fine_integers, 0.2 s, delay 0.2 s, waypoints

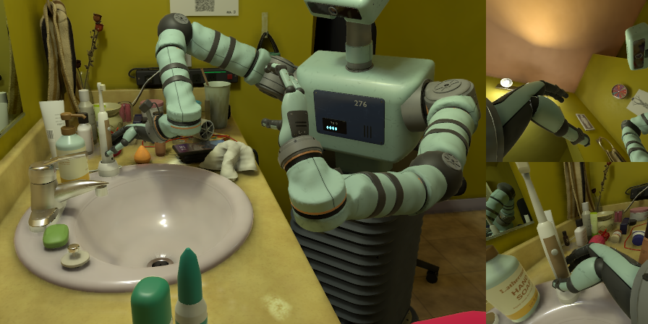R 576 -408 72, 76 -39 -53, -46 -89 -1, 25, tips 14 22 106, 19 60 106, 3 60 104. L 590 43 262, -45 -89 7, 6 -10 -99, 75, tips 12 5 105, 18 -83 105, 3 -83 105. Camera 1210 428 428, -76 -54 -36, -58 81 0
57596,-40836,7181,24905,-6240,13921,2530,1429,2193,10574,1918,5986,10553,324,5980,10408,59009,4317,26190,-5463,-19024,20829,7532,1228,476,10467,1802,-8285,10514,319,-8348,10524

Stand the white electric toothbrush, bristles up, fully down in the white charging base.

57137,-40628,7553,24891,-6278,13940,5681,1326,394,10466,1825,7718,10557,322,7861,10515,59082,4252,26241,-5462,-19023,20832,7619,1238,478,10431,1818,-8373,10524,319,-8368,10531
